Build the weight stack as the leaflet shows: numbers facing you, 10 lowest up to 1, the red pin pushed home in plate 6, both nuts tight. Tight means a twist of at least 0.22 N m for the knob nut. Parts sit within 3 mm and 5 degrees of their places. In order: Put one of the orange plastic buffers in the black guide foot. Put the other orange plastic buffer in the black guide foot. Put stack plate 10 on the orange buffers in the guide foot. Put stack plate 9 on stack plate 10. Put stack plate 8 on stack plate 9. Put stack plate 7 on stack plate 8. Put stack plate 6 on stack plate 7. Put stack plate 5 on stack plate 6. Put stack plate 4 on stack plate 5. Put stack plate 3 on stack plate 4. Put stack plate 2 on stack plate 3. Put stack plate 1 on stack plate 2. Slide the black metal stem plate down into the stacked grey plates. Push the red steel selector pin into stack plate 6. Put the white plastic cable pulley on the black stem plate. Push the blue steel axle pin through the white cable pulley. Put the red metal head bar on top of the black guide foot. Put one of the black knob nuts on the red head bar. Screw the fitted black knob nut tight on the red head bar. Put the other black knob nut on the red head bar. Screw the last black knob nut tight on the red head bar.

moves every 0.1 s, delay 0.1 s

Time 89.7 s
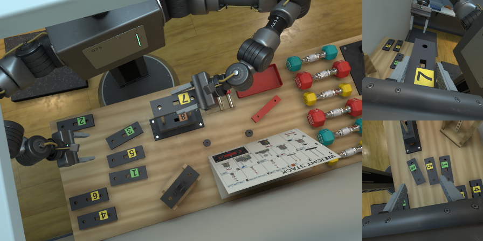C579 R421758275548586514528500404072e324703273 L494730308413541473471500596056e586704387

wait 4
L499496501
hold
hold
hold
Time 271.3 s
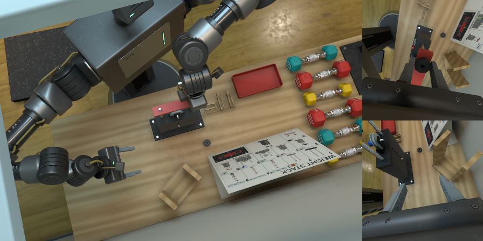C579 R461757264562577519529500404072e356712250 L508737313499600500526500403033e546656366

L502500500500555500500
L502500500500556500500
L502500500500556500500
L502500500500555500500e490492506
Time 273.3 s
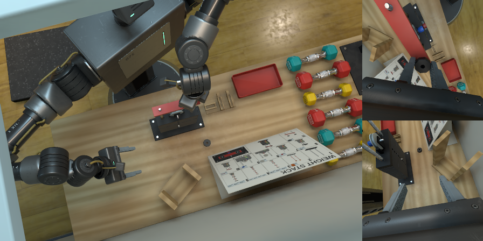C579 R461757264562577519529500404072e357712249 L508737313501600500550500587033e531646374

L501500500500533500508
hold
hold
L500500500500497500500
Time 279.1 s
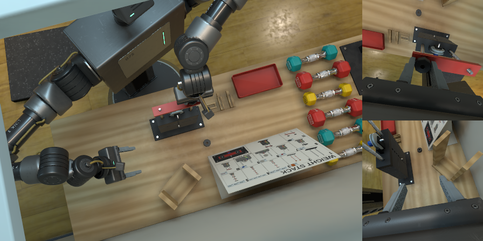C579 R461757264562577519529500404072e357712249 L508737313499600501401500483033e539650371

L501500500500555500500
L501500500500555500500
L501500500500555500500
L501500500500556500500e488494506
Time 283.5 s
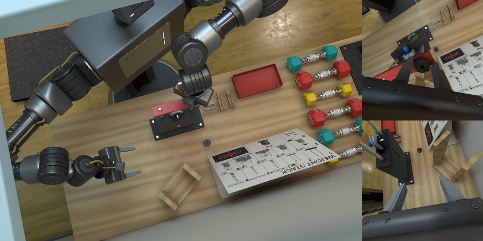C579 R462757264562577518529500404072e356712250 L509737313500600499593499463041e549660362

L500500500500500500460
hold
hold
hold
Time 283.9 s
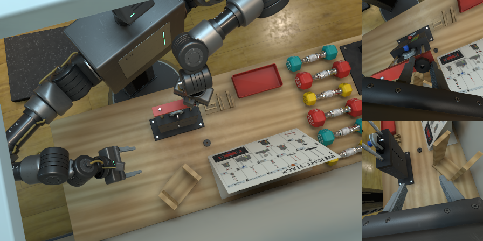C579 R461757264562577519529500404072e356712250 L508737313500600499594500465033e549660362

hold
hold
L501500500500521500500
L501500500500541500500
L501500500500551500500e494492506
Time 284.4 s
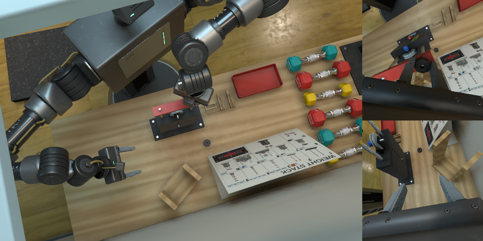C579 R461757264562577519529500404072e356712250 L508737313500600499590500456033e549660362

L501500500500553500500
L501500500500553500500
L501500500500553500500
L501500500500552500500e493493506
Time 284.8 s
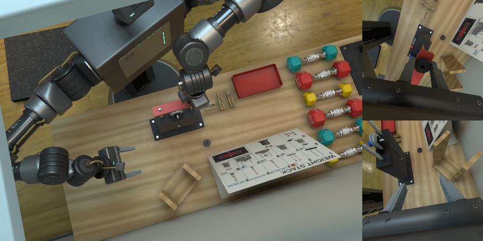C579 R461757264562577519529500404072e357712249 L508737313499600500537500407033e547658365

L501500500500553500500
L501500500500553500500
L501500500500552500500
L501500500500552500500e491492506
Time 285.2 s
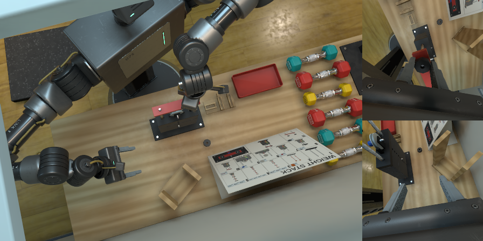C579 R461757264562577519529500404072e356712250 L508737313499600500465500406033e545655367

L501500500499552500500
L501500500499552500500
L501500500499552500500
L501500500500553500500e491493506
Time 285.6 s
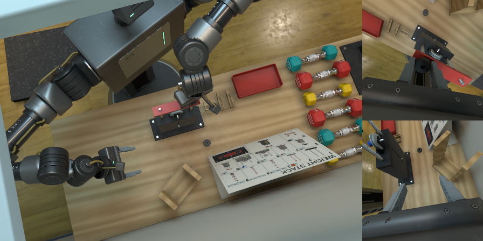C579 R461757264562577519529500404072e357712249 L508737313499600501411500455033e542653369

L501500500500553500500
L501500500500552500500
L501500500500551500500
L501500500500552500500e490494506
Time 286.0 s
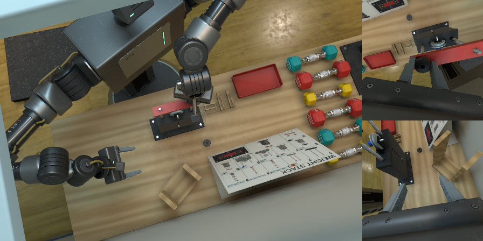C579 R461757264562577519529500404072e357712249 L508737313500600501404500527033e538650370

L501500500500550500500
L501500500500539500500
L502500500500527500500
L502500500500519500500
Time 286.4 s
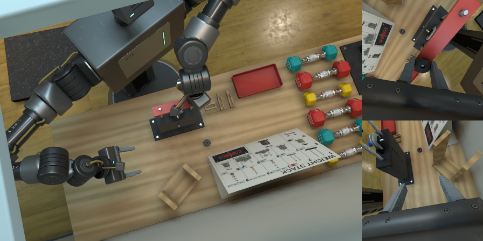C579 R461757264562577519529500404072e356712250 L508737313501600501442500581033e534648372

L502500500500518500500
L502500500500518500500e494497503
L502500500500518500500
L502500500500517500500
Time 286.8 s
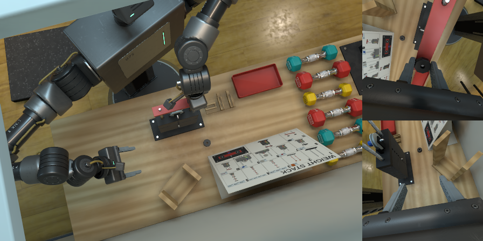C579 R461757264562577519529500404072e356712250 L508738313501600501466500594033e533647373

L502500500500518500500
L502500500500518500500
L502500500500518500500
L502500500500518500500
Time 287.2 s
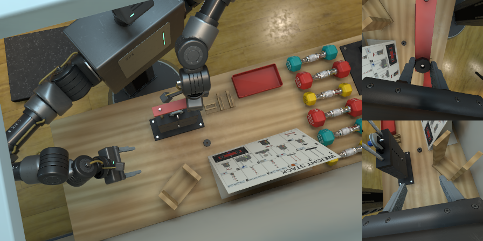C579 R461757264562577519529500404072e356712250 L508738313501600500491500600033e531646374

L502500500500518500500e505502498
L502500500500518500500
L502500500500518500500
L502500500500517500500
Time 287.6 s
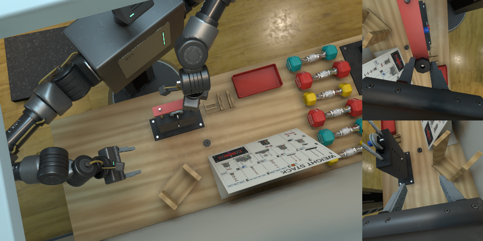C579 R461757264562577519529500404072e356712250 L508738313501600500517500598033e532647374

L502500500500517500500
L501500500500498500500
hold
hold
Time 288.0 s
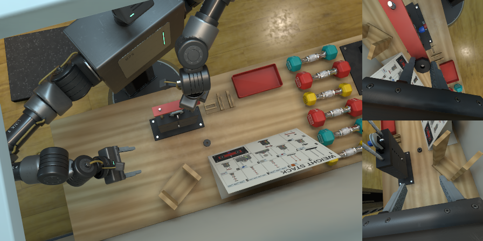C579 R461757264562577519529500404072e357712249 L508738313501600500533500595033e532646374

hold
hold
L501500500500504500500
L501500500500509500500
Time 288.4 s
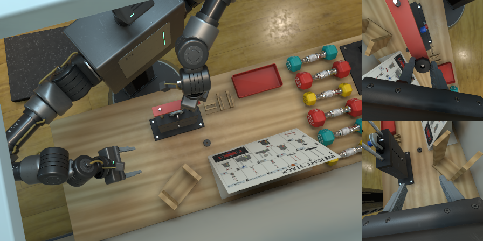C579 R461757264562577519529500404072e357712249 L508738313500600500528500596033e532647374

L501500500500512500500
L501500500500512500500
L501500500500509500500
hold
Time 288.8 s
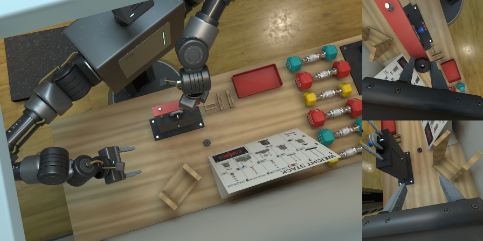C579 R461757264562577519529500404072e357712249 L508738313500600500541500591033e532646374

hold
L501500500500502500517
hold
hold
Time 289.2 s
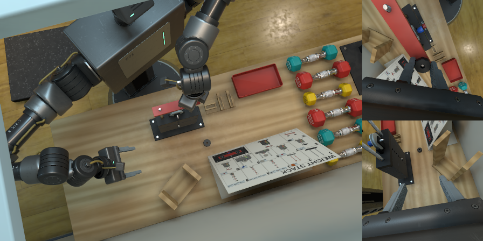C579 R461757264562577519529500404072e357712249 L508738313500600500543500590039e531646374

hold
R501500501500500500482 L499499501
R507502503500499500500 L499492501500500500500
R517506506500497501500 L501485501500499501500
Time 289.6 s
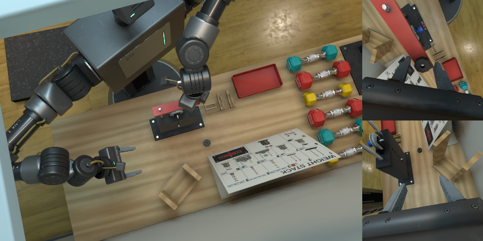C579 R462757264562577519529500404068e357712249 L508737313500600500544500590050e531646374

R531511511499492504500 L506479502502495504500
R544516516497486507500 L514479505503491507500
R554520520495477510500e588464475 L526487508504487511500
R557523522493471512500e602467482 L536500512505484515522
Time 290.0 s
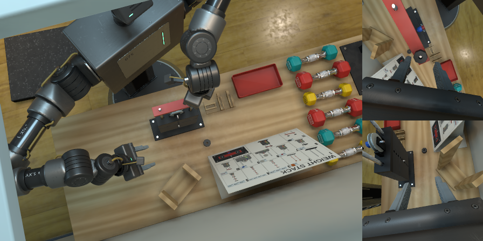C579 R475762269553581525543500410054e373704242 L511729314494600502536500593050e534645378

R555528521491468512500e608474492 L545512515505481518500
R550534519489467511500 L550521517504480519500
R544541516487466510500 L550525517502480519500
R541547514486466508500 L549526516501479519500
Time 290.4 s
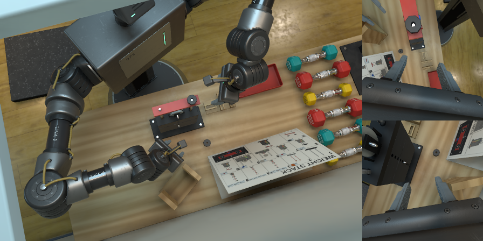C579 R497775277524592531579500439054e416694238 L530735320468595503509500600072e558654385

R538551512486467507500 L547527513500480518500e559548534
R538553511485466505500 L543530511499481518500
R538554510484466503500 L533532508498483515500
R538552509484469501500e570520544 L522532505497487511500e533547525
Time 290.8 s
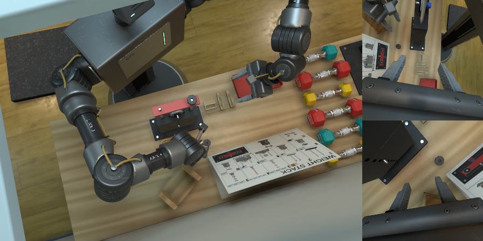C579 R514796282502598518599501483054e455697249 L549747325444583490481499598072e583674399

R534547508487474499500e558523542 L510526503498491507500
R529539506490480498500 L503519501499495504500
R520527504493487498500 L499510499
R511516502
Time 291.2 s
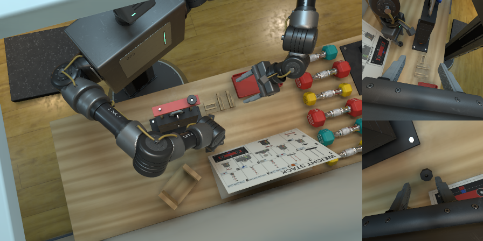C579 R527815286499600502598501518054e479707265 L553757326438577482470499596072e593689406

R505506500499498499500 L499500499
hold
hold
hold
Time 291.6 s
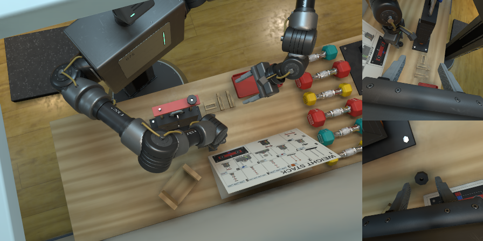C579 R529817286500600500598500521054e483710269 L553757326439577482470499596072e593689406

hold
hold
R499500499
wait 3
R499506500500501500500
R499511501
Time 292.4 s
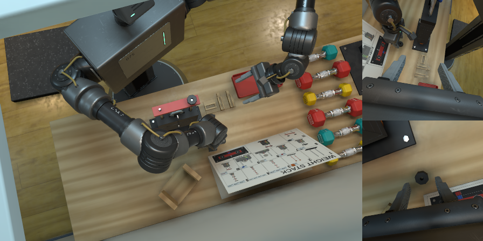C579 R529817286500600500598500521054e483710268 L553757326439577482470499596072e593689406

R498516502500501500500
R499516502500501500500
R499513501
R500508500
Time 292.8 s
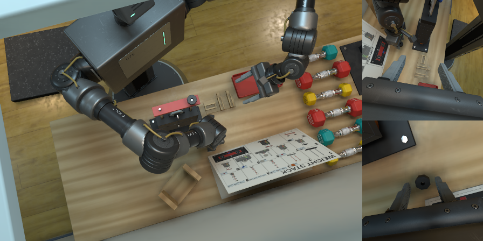C579 R529823287500600500598500519054e484714268 L553757326439577482470499596072e593689406

R500504500
hold
hold
R500500500500500500460
R500500500500500500460
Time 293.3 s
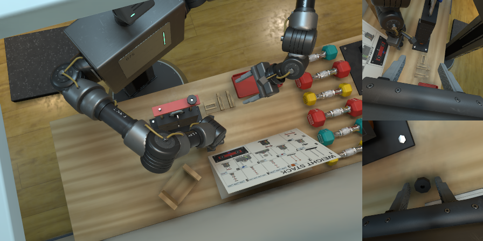C579 R529825287500600500598500519054e484716268 L553757326439577482470499596072e593689406

R499500500500500500460
R499500500500500500460
R500499500500500500466
hold
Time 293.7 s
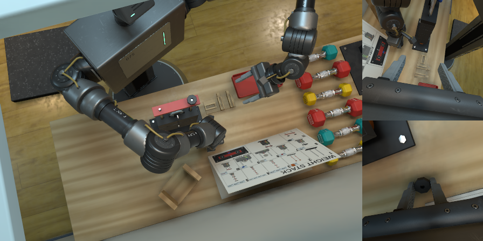C579 R529825287500600500598500519033e484716268 L553757326439577482470499596072e593689406

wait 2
R499492500
R499482500
R500467500
R500455500
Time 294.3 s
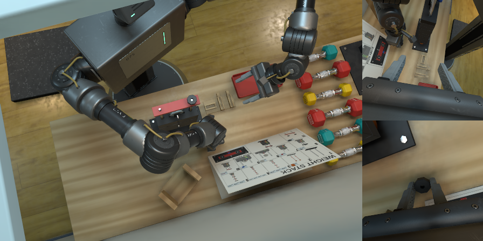C579 R529822287500600500598500519033e483713268 L553757326439577482470499596072e593689406

R500444500
R499437500
R498435501500500500500
R497435501
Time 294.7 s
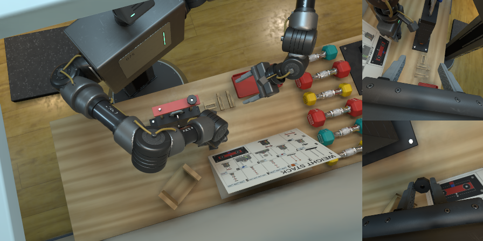C579 R529800287500600500598500519033e478697269 L553757326438577482471499596072e593689406

R492437503
R486438505500499501500
R479441508500498501500
R473442510500497500500
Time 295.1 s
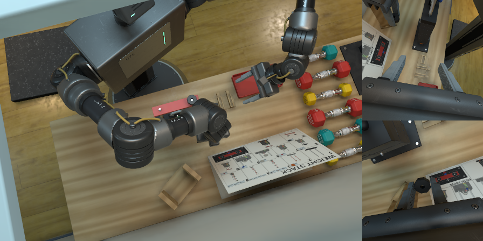C579 R526774288500600500598500520033e469679272 L553757326438577482471499596072e593689406

R470442511500497500500e462460509
R469443511e462463512
R467446512500498501500e460466512
R464449514501497501500
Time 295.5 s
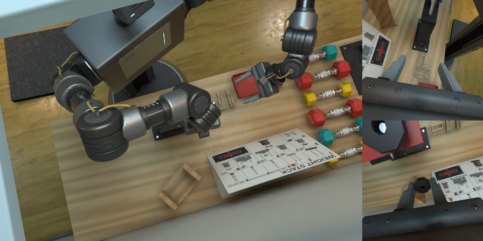C579 R514750292501600499597500523033e454663275 L553757326439577482471499596072e593689406

R459457516501497501500
R454465517500497501500
R453473516
R456480515501498500500
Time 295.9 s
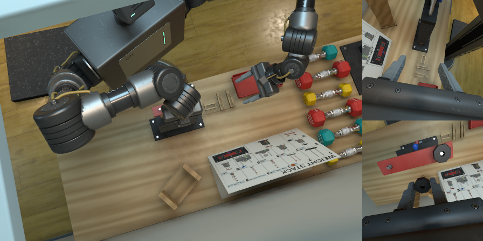C579 R498732298500600499596500527033e435653278 L553757326438577482471499596072e593689406

R467487512
R479493508
R491497504500500501500
hold
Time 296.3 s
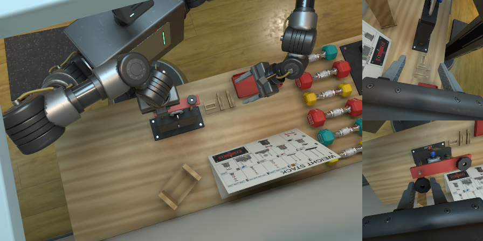C579 R483725303501600500596499529033e422650277 L553757326439577482470499596072e593689406

hold
R500500500
hold
R499504500
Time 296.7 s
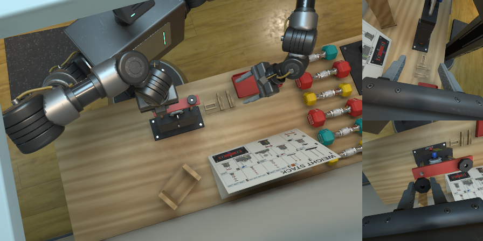C579 R483725304500600500596500529033e422650277 L553757326439577482470499596072e593689406

R499510501
R499516502
R499521502e506506492
R499520501501500500500
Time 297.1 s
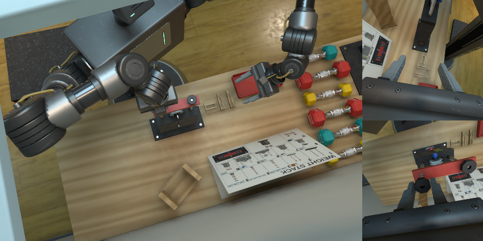C579 R482729304500600500596500529033e423651275 L553757326439577482470499596072e593689406

R499515501
R499510501
R500506500
R500504500
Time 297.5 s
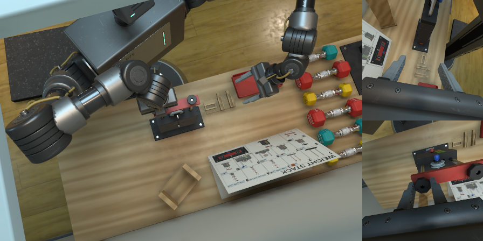C579 R482735305500600501596500529033e425653273 L553757326439577482470499596072e593689406

hold
hold
R500501499500522500500
R500501499500543500500
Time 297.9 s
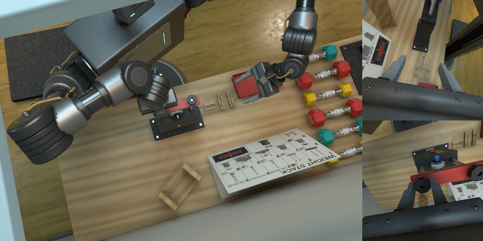C579 R482736305500600501596500529033e426654272 L553757326439577482470499596072e593689406

R500501500500553500500e501500499
R500501500500555500500
R500501500499556500500
R500501499500556500500e501502499
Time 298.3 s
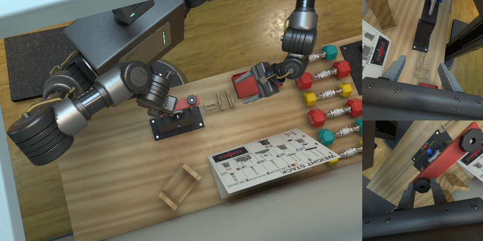C579 R482736305500600501593500464033e426654271 L553757326439577482471499596072e593689406

R500501499500555500500
R501501499500555500500
R501501499500554500500e502501500
R501501499500555500500
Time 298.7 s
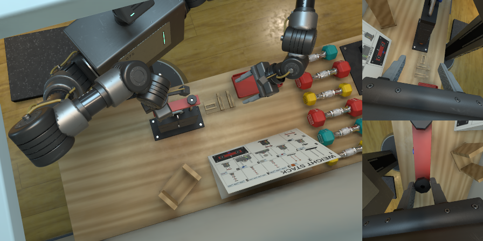C579 R482736305500600501540500408033e426655270 L553757326439577482470499596072e593689406

R501501499500555500500
R501501499500555500500e502501500
R501501498500555500500
R501501498500555500500
